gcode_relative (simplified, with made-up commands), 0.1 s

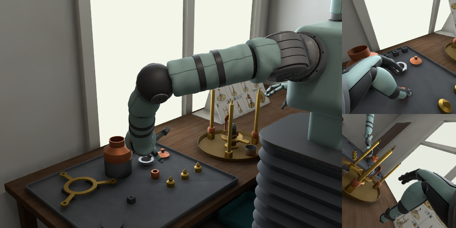R 378 -369 152, 36 51 -78, 44 64 63, 81, tips 13 -9 103, 20 89 104, 5 89 105. L 457 260 86, -9 -60 -79, -99 14 1, 46, tips 12 -10 105, 20 -68 105, 5 -69 106. Base. Camera -409 1063 698, 66 -66 -36, -71 -70 0

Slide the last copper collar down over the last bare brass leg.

T1 G91 G1 X-0.4 Y-0.2 Z0.3
T2 G91 G1 X0.6 Y1.2 Z-7.8 A-0.8 B0.2 C-0.3 S46.1
